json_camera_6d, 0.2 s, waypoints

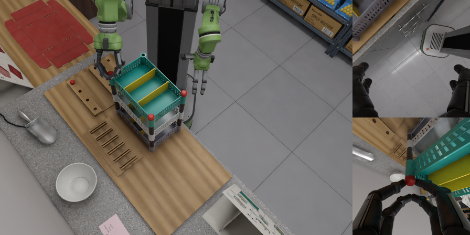R -235 -151 1048, -6 90 44, 100 5 3, 15, tips 18 -17 145, 18 14 146, -18 5 145, -18 -4 145. L 89 -184 1306, -14 47 87, -3 -88 47, 126, tips 18 91 135, 18 -91 135, -18 -92 135, -18 91 135. Base. Camera 1184, 6 -48 -88
{"right": {"position": [-0.235, -0.151, 1.048], "rotation": [-0.007, -0.440, 0.898, 0.998, 0.048, 0.032], "gripper": 0.015, "thumb": [0.018, -0.017, 0.145], "index": [0.018, 0.014, 0.146], "middle": [-0.018, 0.005, 0.145], "ring": [-0.018, -0.004, 0.145]}, "left": {"position": [0.089, -0.184, 1.306], "rotation": [-0.990, -0.041, -0.133, -0.027, -0.880, 0.474], "gripper": 0.126, "thumb": [0.018, 0.091, 0.135], "index": [0.018, -0.091, 0.135], "middle": [-0.018, -0.092, 0.135], "ring": [-0.018, 0.091, 0.135]}, "base": [0.000, 0.000, 0.000]}

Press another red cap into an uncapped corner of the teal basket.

{"right": {"position": [-0.236, -0.151, 1.047], "rotation": [-0.006, -0.443, 0.897, 0.998, 0.047, 0.030], "gripper": 0.001, "thumb": [0.019, 0.013, 0.130], "index": [0.018, -0.027, 0.119], "middle": [-0.018, -0.032, 0.117], "ring": [-0.018, 0.033, 0.116]}, "left": {"position": [0.088, -0.183, 1.306], "rotation": [-0.990, -0.040, -0.132, -0.027, -0.881, 0.473], "gripper": 0.126, "thumb": [0.018, 0.091, 0.135], "index": [0.018, -0.091, 0.135], "middle": [-0.018, -0.091, 0.135], "ring": [-0.018, 0.091, 0.135]}, "base": [0.000, 0.000, 0.000]}
